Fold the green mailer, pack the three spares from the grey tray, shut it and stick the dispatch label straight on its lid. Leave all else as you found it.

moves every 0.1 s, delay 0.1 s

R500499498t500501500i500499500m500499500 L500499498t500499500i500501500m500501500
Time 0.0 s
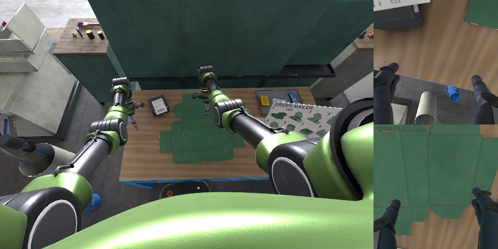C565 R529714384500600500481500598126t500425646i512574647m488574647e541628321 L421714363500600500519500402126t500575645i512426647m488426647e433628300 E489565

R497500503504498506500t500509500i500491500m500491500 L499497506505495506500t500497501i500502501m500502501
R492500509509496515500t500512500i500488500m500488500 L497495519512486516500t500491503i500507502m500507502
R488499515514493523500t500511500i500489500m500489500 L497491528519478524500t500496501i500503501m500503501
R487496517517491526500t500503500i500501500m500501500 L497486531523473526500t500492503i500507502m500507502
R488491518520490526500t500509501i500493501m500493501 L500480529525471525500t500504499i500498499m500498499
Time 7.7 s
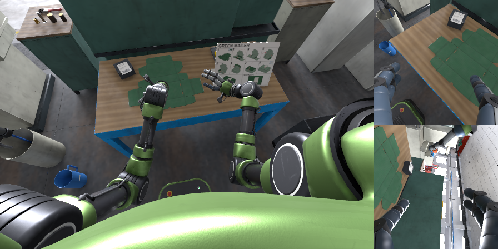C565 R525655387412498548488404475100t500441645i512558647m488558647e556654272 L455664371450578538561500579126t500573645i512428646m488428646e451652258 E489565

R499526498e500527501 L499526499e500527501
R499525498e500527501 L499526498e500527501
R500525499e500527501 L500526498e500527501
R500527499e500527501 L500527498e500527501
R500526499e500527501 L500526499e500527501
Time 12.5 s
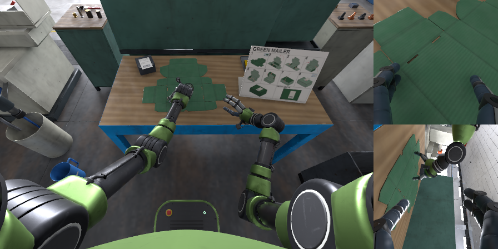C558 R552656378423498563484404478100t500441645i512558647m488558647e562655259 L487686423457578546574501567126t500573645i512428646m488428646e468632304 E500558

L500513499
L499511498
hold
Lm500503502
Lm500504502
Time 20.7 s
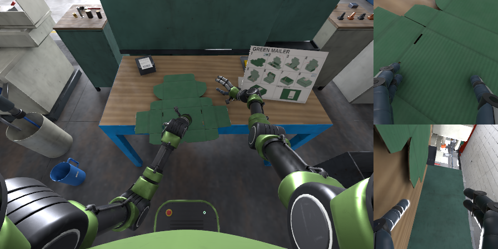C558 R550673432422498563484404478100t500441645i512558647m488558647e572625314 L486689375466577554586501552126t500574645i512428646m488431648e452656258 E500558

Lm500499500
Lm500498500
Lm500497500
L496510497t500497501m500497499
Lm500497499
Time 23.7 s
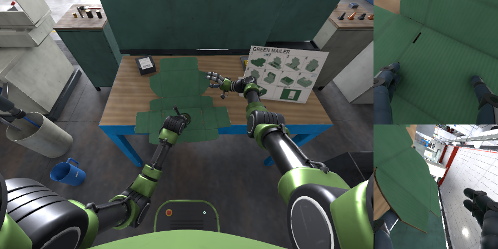C558 R529652419403484517508410457103t500438645i512558647m488558647e569617321 L486690374469581550587503549126t500574645i512428646m488427646e452655260 E500558

R501482464497480502500 L499510495506500508500t500493503
R500486465497481502500t500505501 L498510495505500507500m500505502
R500489466497482501500 L498509496505500506500
R498493463497486499500 L498509496503500505500t500493502m500506502
R496498460498490496500 L497509496502500504500t500493502
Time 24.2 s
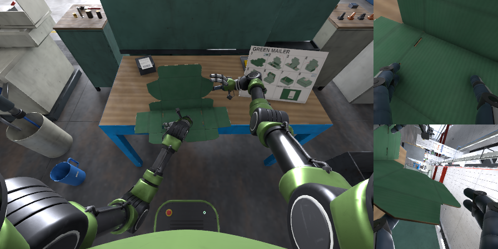C558 R530645404402482490521409465099t500442646i512558647m488558647e572614322 L486690374463572559587505549126t500573646i512428646m488426646e452656256 E500558

R495502456498492495500
R491509458498495494500 Lm500507502
R488517463498497493500t500500501 Lm500508502
R485525474498498493500t500499500 Lm500508503
R484527486498498493500t500498500 Lt500492503
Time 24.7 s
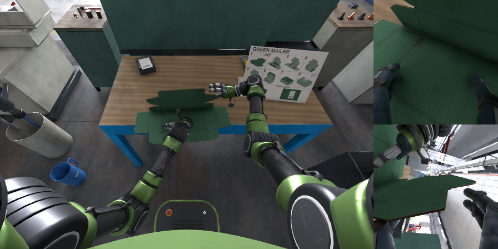C558 R527649388402490483515406469097t500444646i512558647m488558647e569631309 L486690374461569561587505549126t500574645i512428646m488427646e451656255 E500558

R488521495t500497499 Lm500508503
R494511499t500497499
R503493502500500502500t500496499 Lm500509503
R511476506501501505500
R515470519502502508500t500497499 Lt500491503
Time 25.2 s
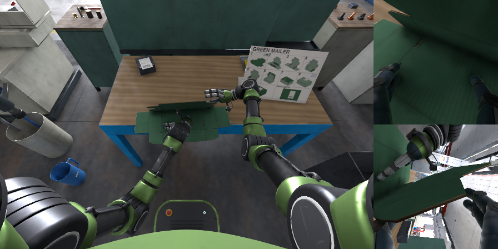C558 R525654386402493481512405470100t500441646i512558647m488558647e567634307 L486690374461569561587505549126t500574645i512428646m488427646e452656255 E500558

R515472534502503509500 Lm500510503
R510483544502506508500
R505492549503510507500
R501501545503513504500 Lm500511504
R499506537503514501500t500501501
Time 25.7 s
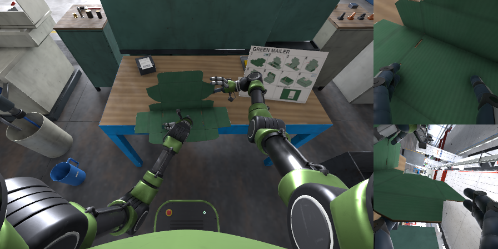C558 R530645402402482488521409465102t500439645i512558647m488558647e571621318 L486690374461569561587505549126t500574645i512428646m488427646e451656255 E500558

R498509530502515499500
R498510527502515498500t500502501 Lt500490503
R497512527502517498500 Lm500512504
R495516529502519498500
R495517524501517498500t500501500
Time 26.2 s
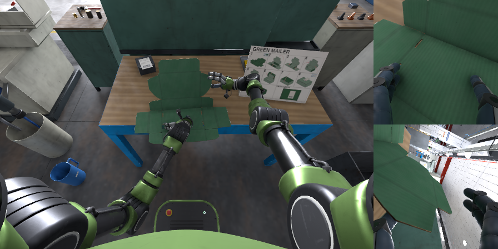C558 R529649415402482509512410458100t500440646i512558647m488558647e571613323 L486690374461569561587505549126t500573645i512428646m488427646e451656255 E500558

R496511516 Lm500513503
hold
R499502502500502500500
hold
Lm500513504
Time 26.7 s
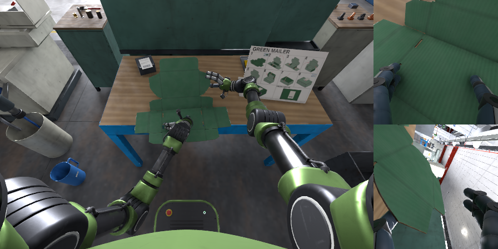C558 R528653421403483520506410457100t500441646i512558647m488558647e569615322 L486690374461569561587505549126t500573645i512428646m488427646e451656255 E500558

hold
R499499499
hold
R511499499500501499500t500508500i500492500m500492500 L497507497
R532499500500503498500t500511500i500488500m500488500 L497503497m500514504
R549500499498506499500t500499500i500488500m500488500 L497498497
R555500498494508503500i500488500m500488500 L498494498
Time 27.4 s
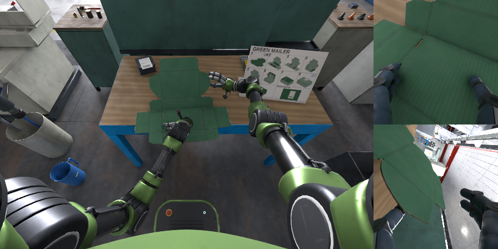C558 R532653421404484522505410457088t500447646i512552647m488552647e571615322 L486690374461570561587506549126t500572646i512428646m488429647e452656255 E500558

R546503494488512509500i500488500m500488500 L498492498t500494502
R531504490482516515500i500488500m500488500 L499490499500500501500t500498501m500503501
R517506485478519520500i500488500m500488500 L499489498t500506498m500492498
R509506482473523525500t500504500i500498500m500498500 L495488498500498498500t500498498i500509500m500499497
R508507481467527530500t500517500i500492498m500492498 L487488499498495492500t500494498i500512500m500503497
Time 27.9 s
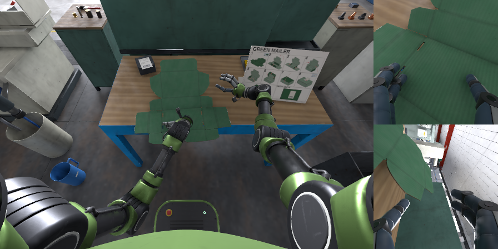C558 R550655419414477546513404476075t500442646i512533647m488533647e576627311 L485686373460570560587507549117t500567647i512428647m488437649e451656255 E500558

R508508480462529534500t500506500i500495500m500495500 L477488500496491486500t500492499i500512500m500506498
R508509481459529536500t500510499 L468487501495488480500t500491499i500511500m500508499
R507509482457529538500t500511500 L462487501495486476500t500490499i500512500m500510499
R505508483457528539500 L459487501495484474500t500490500i500512500m500511500
R502509486457526540500t500512500 L458487501495484473500t500489500i500512500m500512500
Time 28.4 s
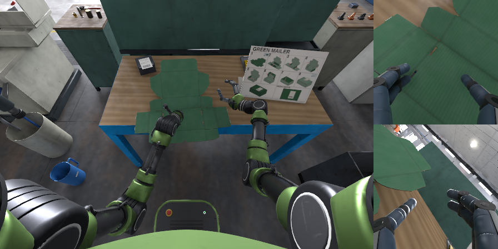C558 R554658414449480584551415511056t500456646i512528647m488528647e568647286 L476682373469580551580493559092t500555646i512446647m488446647e450656254 E500558

R499510490457524540500t500503499i500497499m500497499 L458487500495484473500t500488500i500512500m500512500
R495511495456523540500t500515496i500488497m500488497 L458487501494485473500t500489500i500512500m500512500
R491511499455522540500t500503500i500501500m500501500 L459488505494485473500t500489500i500512500m500512500
R488512502454522540500t500504501i500503501m500503501 L461491511493486472500t500488500i500512500m500512500
R487512504454522540500 L465494517493487472500t500496500i500503500m500503500
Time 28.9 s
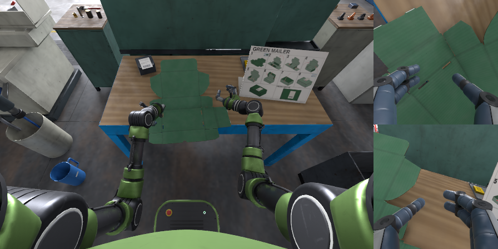C558 R554664411484527595595477522035t500471644i512523646m488523646e563651277 L458677374496592539554469578055t500538646i512465647m488465647e447656255 E500558

R487511505454522539500 L469497524491489472500t500486497i500511498m500511498
R488511505453522538500 L474499530490491472500t500497499i500502499m500502499
R489511505452522537500 L478501534488492472500t500486497i500511498m500511498
R489510505452523536500 L481502536487494472500t500502501i500499501m500499501
R490509505451523535500 L482503536486494473500m500498501
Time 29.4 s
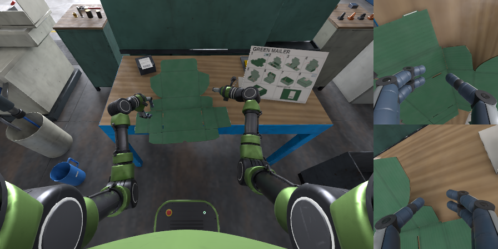C558 R549670413482575564593535486040t500471646i512528647m488528647e563646288 L448677385529592527528464589032t500524644i512475645m488475645e442653269 E500558

R491509505450523534500 L483503535485495473500
R493509503449523531500 L485503531482495475500
R493508499447523528500 L488502525479496477500
R493507495449520524500 L491501519479496481500
R493505491454517519500 L493501514480497485500
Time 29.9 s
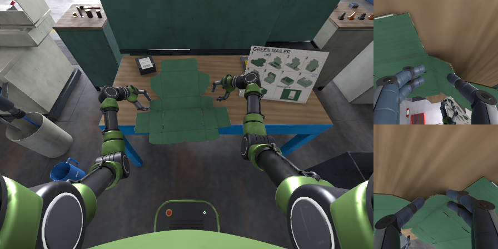C558 R546675413459590516563541434040t500471646i512528647m488528647e567633306 L443678397558581511512479597040t500529645i512472647m488472646e433643291 E500558

R494504490459514515500 L495501511482497487500
R496504492465515513500 L496500510483497488500
R497504502471523513500 L495501510484497488500
R499506511476531512500 L495501511483497488500
R500506514482531509500 L496501509485498490500
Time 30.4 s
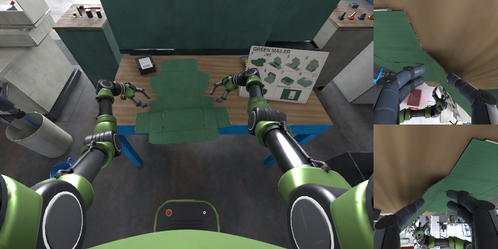C558 R543678411435573480532503405040t500471646i512528647m488528647e570614322 L441679403575566492505506600040t500529645i512472647m488472646e426630306 E500558

R500504510490521505500 L498499504
L499499500496499497500
R500499499499504500500
hold
hold
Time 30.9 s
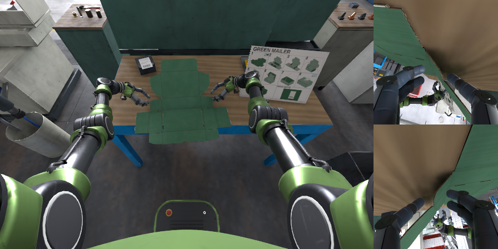C558 R543679415427567488509492401040t500471646i512528647m488528647e571612323 L440679405580559487505516599040t500529645i512472647m488472646e421617316 E500558

hold
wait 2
L502498497
L503498497
hold
hold
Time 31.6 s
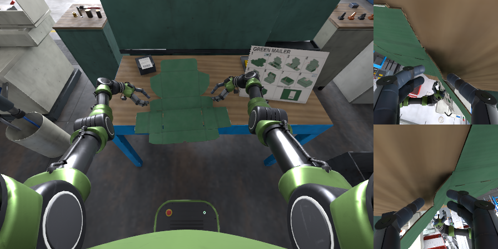C558 R543679415427567488509492401040t500471646i512528647m488528647e571613323 L440679405580559487504516599040t500529645i512472647m488472646e421618316 E500558

hold
R493505495498500500500t500501500 L510505498498500500500
R486512493496501500500 L519512497496500501500t500499500i500501500m500501500
R480517491495502500500 L526517497495499501500
R480518491496503499500 L526518497496498502500
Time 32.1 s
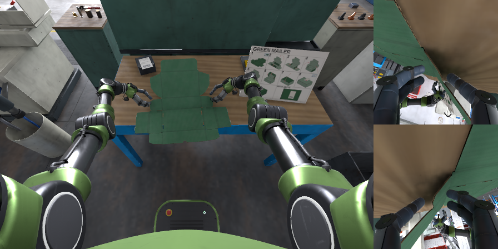C558 R540682414427567486509489401039t500471646i512528647m488528647e570611324 L444682405580559485505519598039t500529645i512472647m488472646e423617317 E500558

R485512492 L519512497497498502500
hold
hold
Rt500505500i500496500m500496500 Lt500496500i500504500m500504500
Ri500495500m500495500 Li500505500m500505500
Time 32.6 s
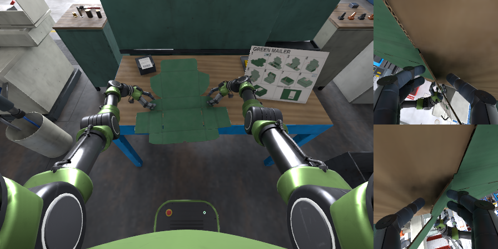C558 R536686413427567486506486401039t500472646i512528647m488528647e567614323 L449686405579559484502522597038t500528645i512473647m488473646e426617318 E500558

Rt500506500i500495500m500495500 Lt500496500i500505500
Rt500506500i500495500m500495500 Lt500496500i500505500m500505500
Rt500506500i500495500m500495500 Lt500496500i500505500m500505500
Rt500506500i500495500m500495500 Lt500496500i500505500
Rt500506500i500495500m500495500 Lt500496500i500505500m500505500
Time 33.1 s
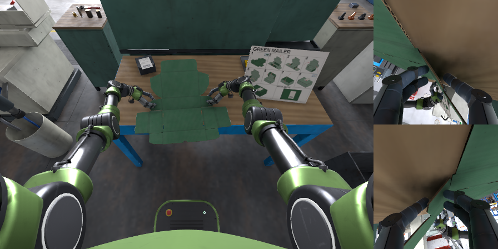C558 R536686413427567486506486401023t500481646i512521647m488520647e567614323 L449686405579559484502523597024t500522645i512480647m488480646e426617318 E500558

Rt500506500i500494500m500495500 Lt500496500i500505500m500505500
Rt500503500i500499500m500495500 Lt500496500i500505500
Rt500500499m500495500 Lt500496500i500506500m500505500
Rm500495500 Lt500496500i500500499m500505500
Rm500495500 Lt500501500m500505500
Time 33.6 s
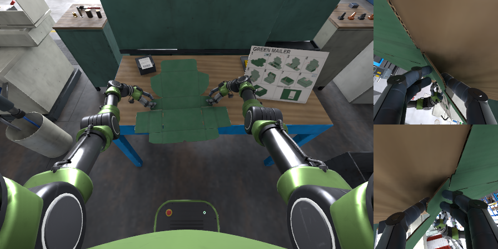C558 R536686413427567486506486401015t500485646i512519647m488513647e567613323 L449686405579559484502523597013t500516645i512485647m488486646e426617318 E500558

Rm500495500 Lt500501500i500499499m500505500
Rm500495500 Lm500505500
Rm500495500 Lm500505500
Rt500503499i500496499m500498499 Lt500499500m500501500
Rt500508497i500492497m500495497 Lt500491497i500506498m500505497
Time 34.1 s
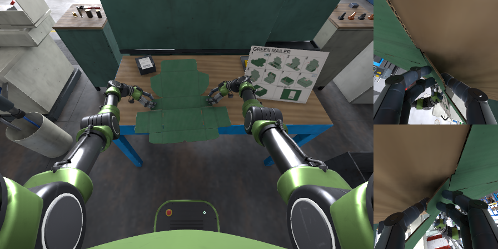C558 R536686413427567486506486401012t500484645i512519647m488506647e567614323 L449686405579559484502523597011t500517645i512484646m488493647e426617318 E500558

Rt500509497i500491497m500495497 Lt500484493i500512496m500510495
Rt500510496i500489496m500495497 Li500512496m500510495
Rt500510495i500488496m500493496 Li500513495
Rt500512495i500488496m500491496 Lt500487494i500515494m500508496
Rt500513494i500486495m500490495 Lt500486493i500516493m500509495
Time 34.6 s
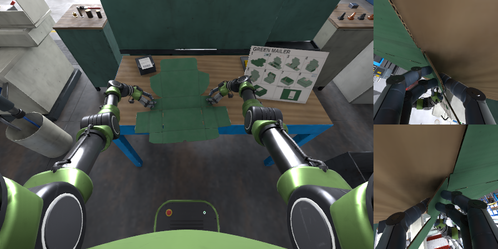C558 R535686413427567486506486401006t500488643i512517646m488505645e567613323 L449686405579559484502523597002t500511643i512486646m488498644e426617318 E500558

Rt500515493i500485494m500488494 Lt500485493m500510495
Rt500515492i500484494 L500500499
hold
Ri500485494 Lm500511495
hold
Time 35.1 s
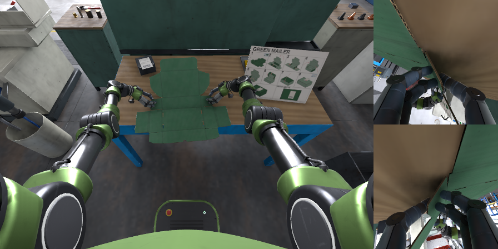C558 R535686413427567485507486401004t500489643i512516646m488505645e567613324 L449686405579559484503523597001t500511643i512486646m488498644e426616319 E500558

hold
R505496484498495504500 L504495496504506501500
R509492471497491508500 L508491494508511502500
R509492467502491508500 L508490490512512501500
R507492471509494506500t500513494m500488494 L505491485514509499500i500513495m500512494
R503493475515496504500 L502492482516506497500
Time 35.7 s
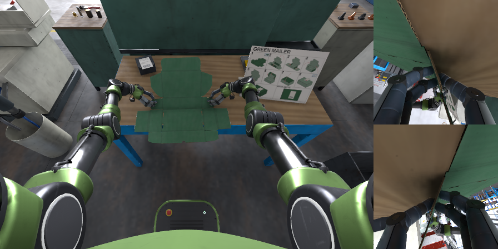C558 R537684406424562479514484402000t500491642i512513645m488504644e569618319 L451684403577561481511517598000t500510643i512489645m488498644e427619317 E500558

R501493478521494502500 L500493481521507497500
R500495481525491501500 L500495483525510499500
R499496486528488499500 L500497487528513501500
R499498490528485498500 L501498491528515502500
R499498493528483496500t500509496i500490496m500489495 L502498493528516504500
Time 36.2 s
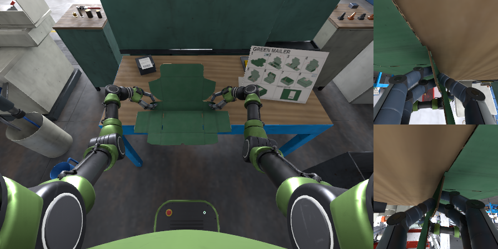C558 R538682399424564489525513404000t500492641i512513645m488504644e568635304 L452682398576564490524487596000t500510643i512490645m488498644e429633304 E500558

R498497494528483495500t500506498i500492497m500491496 L502497494528517505500t500486494m500513493
R497497494527482493500t500508497i500490496m500490495 L503497493527517507500
R496496494527483491500t500510496i500488495m500488495 L504496493527518509500
R495496493527483490500t500512495i500487494m500488494 L505496493527517510500
R495497492527484489500i500486494 L506497492527516511500
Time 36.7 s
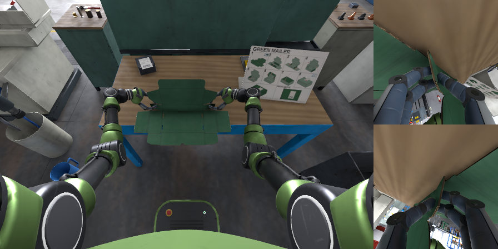C558 R537682397432573499549544425000t500492642i512514646m488503644e568638299 L452681396569573500547456576000t500509643i512489646m488499644e430637300 E500558

R494498491527486488500m500487494 L507498491527514513500
R493499490527487486500 L507498490527513514500t500488494i500514493
R492499489527488486500 L508499489527512514500
R492500487528490486500 L508500488528510514500
R493502486529492487500 L507502487529508513500
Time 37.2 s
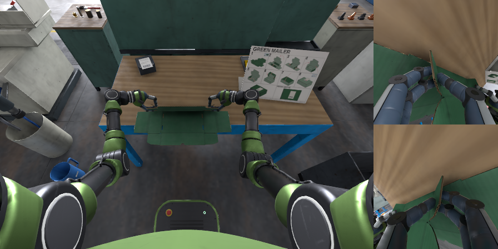C558 R536681394443581514568557454000t500493642i512513646m488504644e565644292 L453681393557581515568443547000t500509643i512490645m488498644e433643292 E500558

R493504486528494488500 L507504486528506512500
R495504489520496492500 L505504490520504508500t500488496i500511495m500515493
R496503495509498497500 L504503495509502503500
R499502503494502503500i500489495m500485493 L501501503494498496500
R501501509481505509500 L499500509481495491500
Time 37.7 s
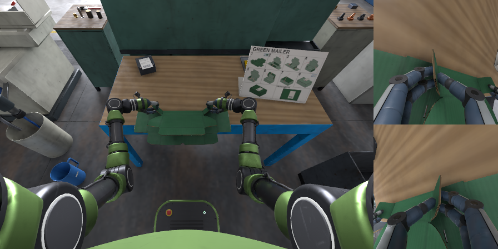C558 R535681391453579539581556483000t500493642i512511645m488504645e562650281 L455681390546579540581444518000t500509643i512491645m488497644e437649281 E500558

R503500512472507513500 L497500512472493487500t500488494m500516491
R504500512469509515500 L496500513469491486500
R504500510468511515500 L496501511468489485500
R504501509469513515500 L496501509469487485500
R504502508469515514500 L496502508469485486500
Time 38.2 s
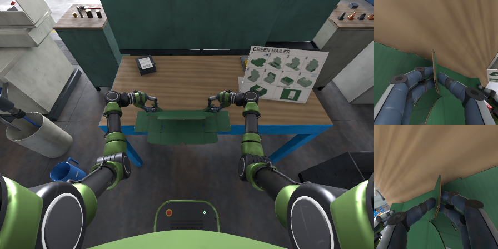C558 R536681394443580517569558456000t500493642i512511645m488504645e565644292 L454681393557580517568442545000t500509643i512492644m488497644e433643292 E500558

R504502507470516513500m500484492 L496502507470484487500
R503502507469517511500 L497502507469483489500
R503502507469517510500 L498502507469482490500
R502502507469517508500 L498502507469483492500
R502501507469517506500 L498502507468483494500t500488495i500509496m500517490
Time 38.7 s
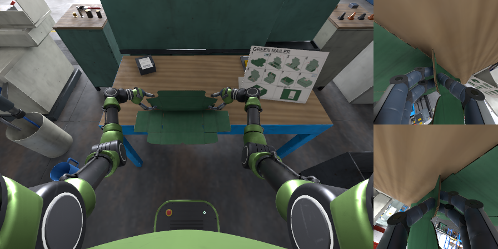C558 R537682397430572497546541421000t500492642i512511645m488504645e568638301 L452682396570572498545459580000t500510643i512492644m488497644e430636301 E500558

R502501509468515504500t500509497i500493497m500486492 L499502509467485496500
R501501510469513502500t500506498i500495498m500488493 L499501510468487497500
R501500508477509501500t500505498i500496498 L500501508477491499500
Rt500507497
Ri500496499m500488494
